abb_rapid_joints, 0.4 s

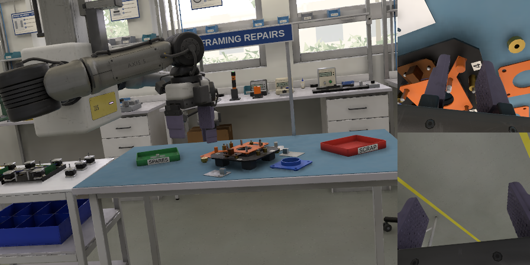R joints 89 70 -81 108 93 -98 66, 470 -400 257, 0 0 -100, 47 88 0, 94. L joints 74 51 -89 127 75 -87 105, 395 197 110, 0 -1 -100, -48 88 -1, 33. Torso joints 371. Base. Camera 677 -1312 412, -21 96 -18, 98 19 -12
T_ROB_R: MoveAbsJ [89.3,69.9,-80.8,108.0,92.5,-98.0,66.4], vmax, fine, tool0;
T_ROB_R: g_MoveTo 94.0;
T_ROB_L: MoveAbsJ [73.8,51.2,-88.9,127.4,74.9,-86.7,105.1], vmax, fine, tool0;
T_ROB_L: g_MoveTo 32.8;
Set_torso [371.4];
Set_base [0.0,0.0,0.0];

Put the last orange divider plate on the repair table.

T_ROB_L: MoveAbsJ [71.2,50.9,-89.9,122.7,72.2,-83.9,101.4], vmax, fine, tool0;
Set_base [0.2,-0.1,0.0];
